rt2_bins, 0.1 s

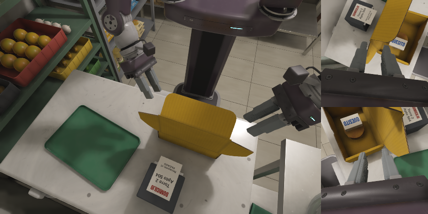R 472 -144 205, 36 52 -78, 92 -33 21, 31. L 540 137 279, 31 -55 -77, -95 -18 -25, 31. Base. Camera 770 -11 682, -46 -17 -87, -30 95 -3

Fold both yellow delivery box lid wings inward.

0 141 121 132 129 136 120 170 133 138 119 126 137 136 170 128 128 128
